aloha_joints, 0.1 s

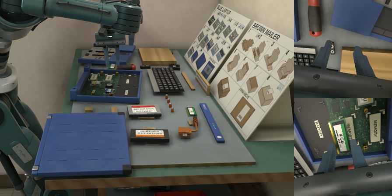R joints 80 21 -92 109 -104 92 19, 379 -34 80, 6 -7 -100, -94 34 -8, 29. L joints 101 28 -110 88 -79 75 -146, 505 123 123, 0 0 -100, 38 92 0, 44. Torso joints 420. Base. Camera 3 -1402 506, 33 87 -37, 94 -34 3
[1.765, 0.484, -1.927, 1.530, -1.383, 1.314, -2.541, 0.40, 1.396, 0.358, -1.607, 1.907, -1.818, 1.604, 0.335, 0.26, 0.420, 0.000, 0.000, 0.000]

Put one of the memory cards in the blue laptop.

[1.765, 0.484, -1.927, 1.530, -1.383, 1.314, -2.541, 0.40, 1.353, 0.322, -1.644, 1.902, -1.868, 1.584, 0.398, 0.16, 0.420, 0.000, 0.000, 0.000]
